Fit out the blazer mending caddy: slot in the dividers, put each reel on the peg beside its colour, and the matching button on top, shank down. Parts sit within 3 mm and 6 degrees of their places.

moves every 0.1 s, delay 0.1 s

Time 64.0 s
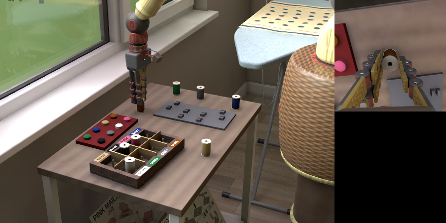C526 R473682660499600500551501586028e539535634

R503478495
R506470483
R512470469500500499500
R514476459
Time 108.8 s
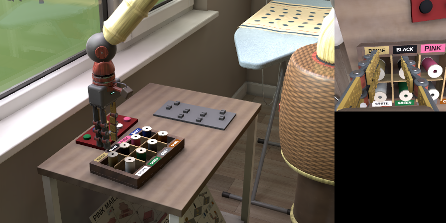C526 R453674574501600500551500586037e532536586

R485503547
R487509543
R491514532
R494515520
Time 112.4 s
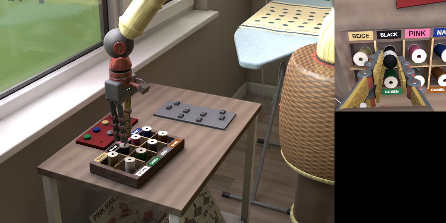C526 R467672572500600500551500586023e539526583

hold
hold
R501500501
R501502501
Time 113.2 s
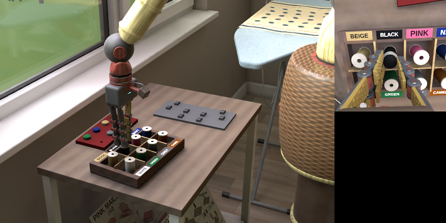C526 R467676571500600500551500586023e537529583

hold
hold
R502498500
hold
hold
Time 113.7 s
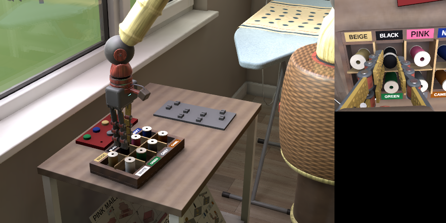C526 R467676571500600500551500586023e537529583

hold
R501498501500500500514
hold
hold
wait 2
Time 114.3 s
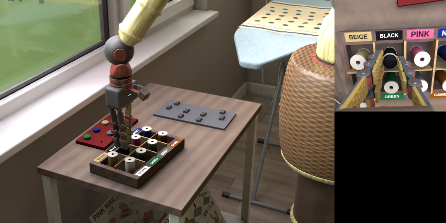C526 R467676572500600500551500586031e537529583

hold
hold
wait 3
R501490500
R501483501
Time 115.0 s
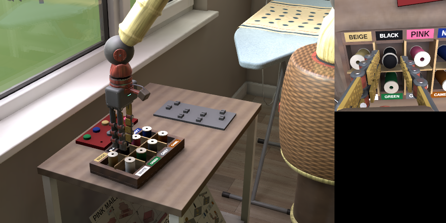C526 R467676572500600500551500586037e538529583

R496483508
R492490517
R483496529
R477499538
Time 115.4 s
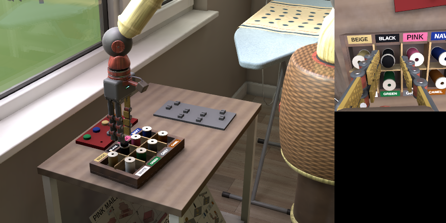C526 R464671576500600500551500586037e537528587

R473498544
R473498545
R474499545
R474502545
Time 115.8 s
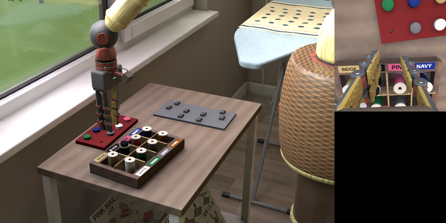C526 R451671595500600500551500586037e532535598

R474507543
R477514539
R484519528
R492519516
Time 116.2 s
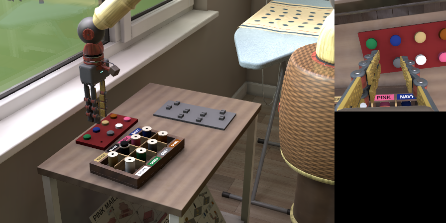C526 R440676613501600500551500586037e526548607

R498514506
R500508502
hold
R502500500
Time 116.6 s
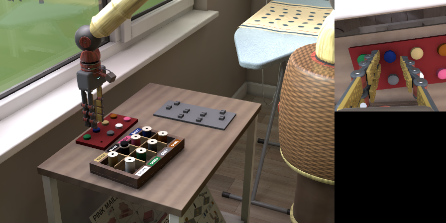C526 R439682616500600500551500586037e525552608

hold
hold
R501498500
hold
R501500500
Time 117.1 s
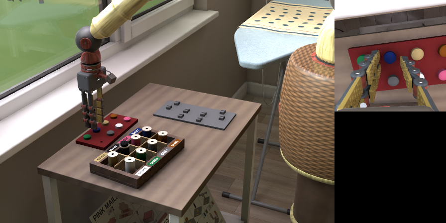C526 R439683616500600500551500586037e525553608

R501505500
R501508501
R502508501
R502506500500500500479
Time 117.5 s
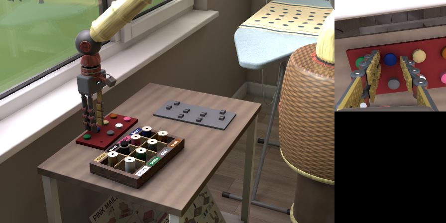C526 R438686616500600500551500586037e524555608

R502505500
R501502500
hold
hold
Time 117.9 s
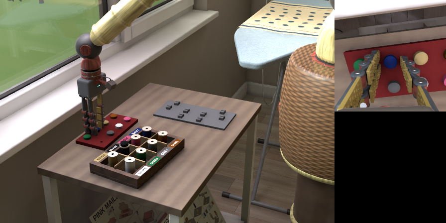C526 R438688616500600500551500586036e524557608

hold
hold
hold
hold
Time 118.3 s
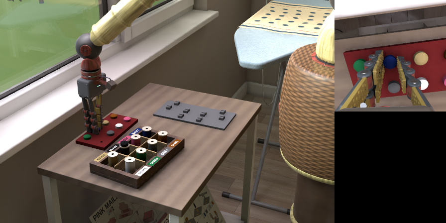C526 R438688616500600500551500586023e524557608

R502488500
R504478499
R514467495
R527465490
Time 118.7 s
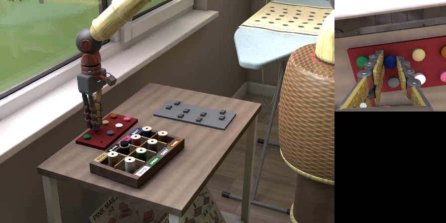C526 R441681615500600500551500586023e526549607

R537470485
R544480482
R548489481
R548492480
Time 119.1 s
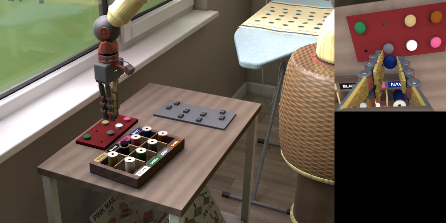C526 R458672607499600501551500586023e535530603

R549496480499500499500
R546498482
R538498485
R528498489
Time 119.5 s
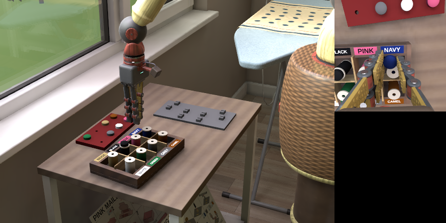C526 R477671599499600500551500586023e543519599

R517500494
R508501497
R504501499
hold
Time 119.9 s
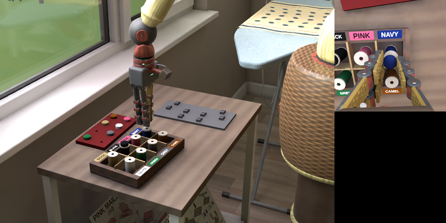C526 R482672597500600500551500586023e544518598

hold
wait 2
R501500501
R501502502
R502505502
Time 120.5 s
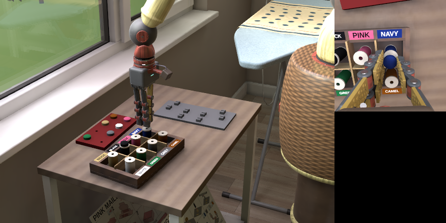C526 R482673598500600500551500586023e544519598

R502507501
R501506500
R501503500
R501501500
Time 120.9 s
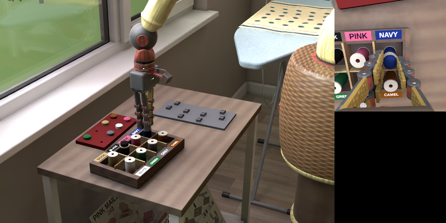C526 R482676598500600500551500586023e543521598

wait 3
R501498501500500500514
hold
hold
R501498500
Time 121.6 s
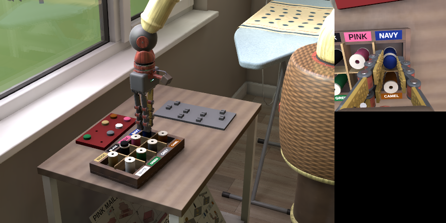C526 R482676598500600500551500586023e543521598

hold
hold
hold
hold
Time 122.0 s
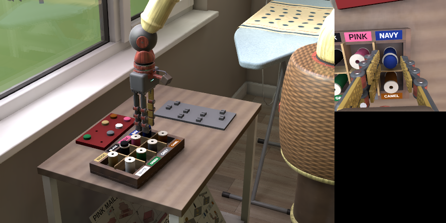C526 R482676598500600500551500586037e543521598

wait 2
R501490500
R500483502
R496483508
R491490517
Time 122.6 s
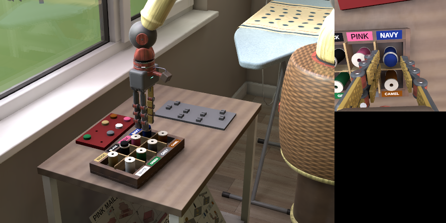C526 R481672598500600500551500586037e544518599

R481496528
R473499537
R470499542
R470499544
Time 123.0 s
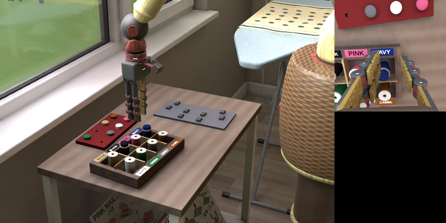C526 R472671611501600499551500586037e540524607

R470499544
R471501543
R472507541
R474514538
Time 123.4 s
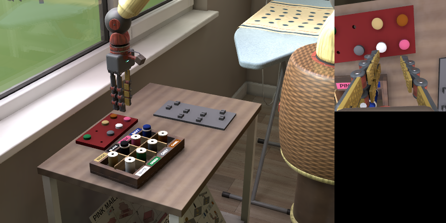C526 R458672630501600499551500586037e534534617

R482519527
R490519515
R497515506
R500509502
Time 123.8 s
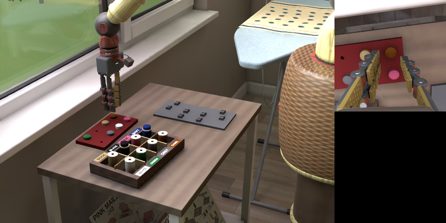C526 R450681640501600499551500586037e530546622

hold
hold
R501498500
hold
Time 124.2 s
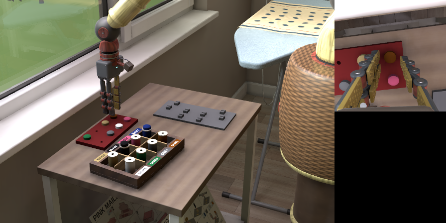C526 R450683641500600500551500586037e530546622

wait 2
R501503500
R501508501
R501510501
R501508501500500501479
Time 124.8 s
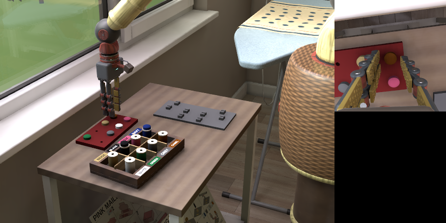C526 R450685641500600500551500586037e529549622

R502506500
R502503500
hold
R501499500
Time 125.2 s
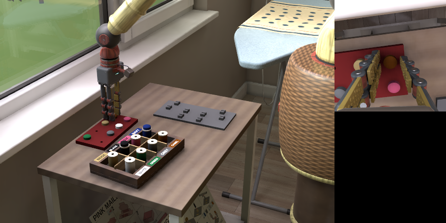C526 R450688641500600500551500586030e529551622

hold
hold
hold
hold
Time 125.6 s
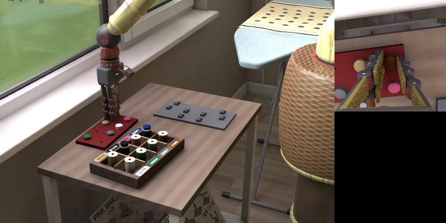C526 R450688641500600500551500586023e529551622

R502489500
R503478498
R509466491
R518463483
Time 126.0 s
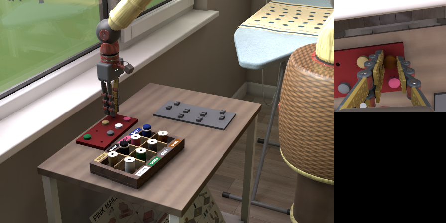C526 R451681639499600500551501586023e531543621

R525467474
R530475466
R534485462
R535490462
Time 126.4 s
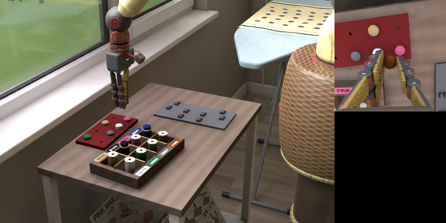C526 R463670625499600500551500586023e538527613

R535494462
R535496461
R536498461
R536498461
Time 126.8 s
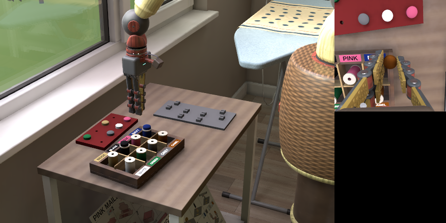C526 R479669608499600500551500586023e545518604

R534498462
R533498465
R527500472
R519503480
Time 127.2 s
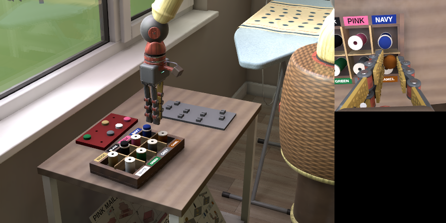C526 R492669593499600500551500586023e550512595

R510506490
R504506496
hold
R502499500
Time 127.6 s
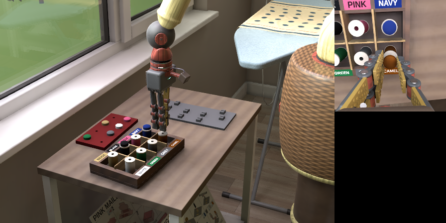C526 R494672590500600500551500586023e550513593

hold
hold
R501500501
R501503501
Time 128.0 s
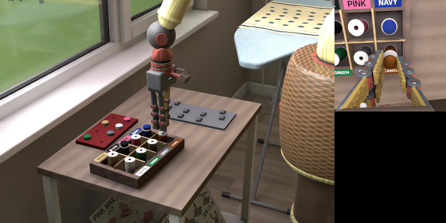C526 R495672590500600500551500586023e550514593

R501506501
R501508501
R501507501
R501504500
